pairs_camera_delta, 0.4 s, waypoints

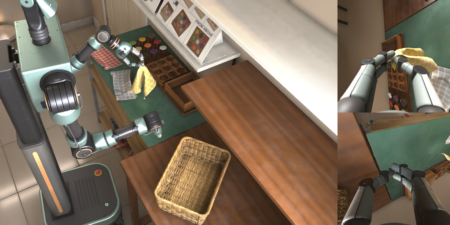R -58 86 1776, 5 21 98, -40 -89 21, 0, tips 0 -6 144, 12 2 146, -12 5 146. L -141 -245 1784, 72 54 43, -69 63 36, 0, tips 0 6 146, 12 -5 147, -12 -5 147. Base. Camera 1484, 3 -65 -76

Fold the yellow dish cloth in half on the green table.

R: position x=+0 y=-1 z=+0 thumb thumb_x=+0 thumb_y=+0 thumb_z=-1 index index_x=+0 index_y=+0 index_z=+0 middle middle_x=+0 middle_y=+0 middle_z=+0 | L: position x=+0 y=+0 z=+0 rotation rx=+0.0 ry=+0.0 rz=+0.1 thumb thumb_x=+0 thumb_y=-17 thumb_z=-8 index index_x=+0 index_y=+13 index_z=-6 middle middle_x=+0 middle_y=+14 middle_z=-6 | base forward=-37 left=-53 turn_left=-9.4
